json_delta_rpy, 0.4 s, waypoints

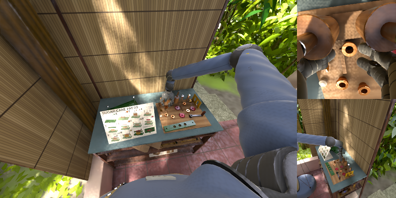R 773 -360 71, 0 0 -100, -24 -97 0, 40, tips 0 -32 176, 15 31 178, -15 31 178. Base. Head -13 46. Camera 137 -25 875, 68 -15 -72, -22 -98 0

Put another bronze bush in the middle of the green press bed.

{"arm": {"position": {"x": -4.4, "y": -4.1, "z": -33.2}, "thumb": {"thumb_x": 0.0, "thumb_y": -0.1, "thumb_z": 0.0}, "index": {"index_x": 0.0, "index_y": 0.9, "index_z": 0.7}, "middle": {"middle_x": 0.0, "middle_y": -0.3, "middle_z": -0.1}}, "base": {"forward": 0.0, "left": 0.1, "turn_left": 0.0}, "head": {"pan": 0.1, "tilt": 0.0}}
